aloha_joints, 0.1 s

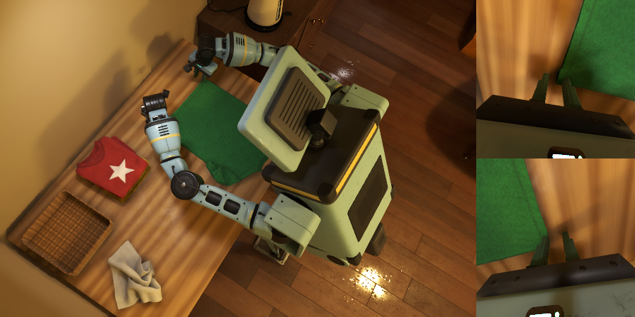R joints 116 16 -70 55 72 -92 -53, 694 -149 24, 10 6 -99, 99 -1 10, 27. L joints 115 15 -70 55 71 -92 -53, 694 136 24, 11 -6 -99, -99 1 -11, 27. Torso joints 280. Base. Camera 159 603 1412, 13 -36 -92, -83 -55 10
[2.014, 0.257, -1.218, 0.957, 1.242, -1.603, -0.934, 0.24, 2.020, 0.282, -1.229, 0.964, 1.255, -1.604, -0.930, 0.24, 0.280, 0.000, 0.000, 0.000]

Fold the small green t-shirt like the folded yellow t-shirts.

[2.021, 0.284, -1.197, 1.010, 1.249, -1.604, -0.918, 0.24, 2.032, 0.308, -1.217, 1.013, 1.268, -1.605, -0.915, 0.24, 0.281, 0.000, 0.000, 0.000]
